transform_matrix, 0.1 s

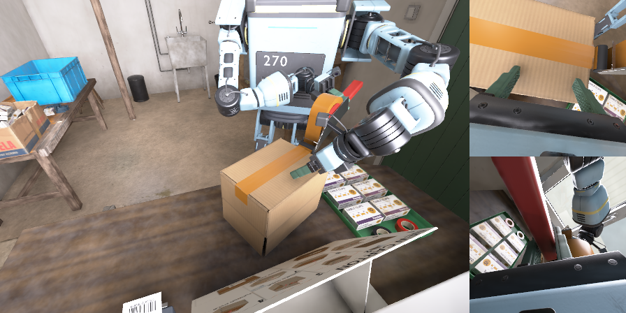R 281 211 294, 74 66 -11, 33 -21 92, 22. L 531 122 209, -33 -53 -78, -85 53 0, 92. Base. Camera 1029 84 586, -76 -26 -59, -31 95 -2
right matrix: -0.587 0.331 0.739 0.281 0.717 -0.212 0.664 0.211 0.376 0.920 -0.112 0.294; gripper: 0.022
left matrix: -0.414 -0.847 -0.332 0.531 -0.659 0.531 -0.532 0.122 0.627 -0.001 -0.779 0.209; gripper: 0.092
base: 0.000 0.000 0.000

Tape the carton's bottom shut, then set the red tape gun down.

right matrix: -0.601 0.296 0.743 0.284 0.724 -0.192 0.662 0.210 0.338 0.936 -0.099 0.285; gripper: 0.000
left matrix: -0.415 -0.849 -0.327 0.530 -0.670 0.528 -0.522 0.123 0.616 0.002 -0.788 0.198; gripper: 0.093
